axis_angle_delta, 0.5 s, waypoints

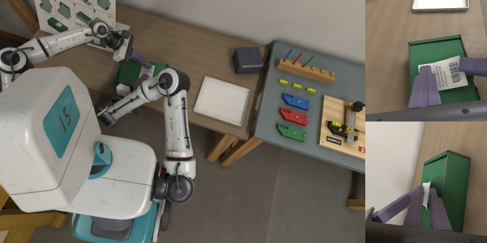R 489 -23 86, 90 -31 -32, -34 -2 -94, 12. L 565 -21 78, 3 -65 -76, -100 -3 -1, 0. Base. Camera -16 -227 929, 37 1 -93, 15 -99 5

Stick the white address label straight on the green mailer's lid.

right position: -1.4 -5.1 2.4; rotation: 0.07 -0.33 0.94 0.1; gripper: 4.0
left position: 0.0 -0.1 -0.1; rotation: 0.85 0.53 -0.05 0.6
base: 0.0 0.0 0.0
